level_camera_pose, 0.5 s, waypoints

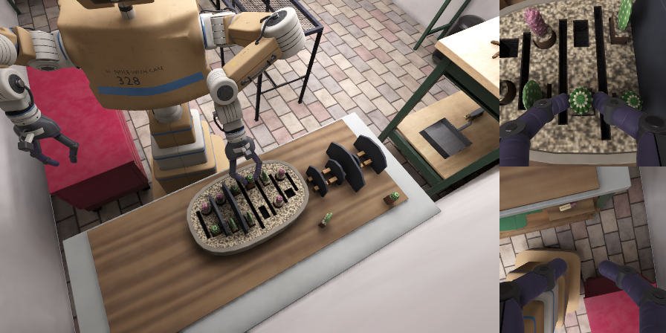R -506 650 350, 5 97 -24, -97 0 -22, 31, tips 0 -24 146, 0 24 147. L 18 752 348, 26 83 -49, -89 0 -46, 19, tips 0 17 146, 0 -19 147. Base. Camera 872, 2 89 46, 100 -3 0
R373662338505597476403500478031t500500500i500500500 L504688337526583451411500454019t500500500i500500500 B500500500

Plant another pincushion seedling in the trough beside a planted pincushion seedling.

L504694337526583451411501454004t500497498i500506498
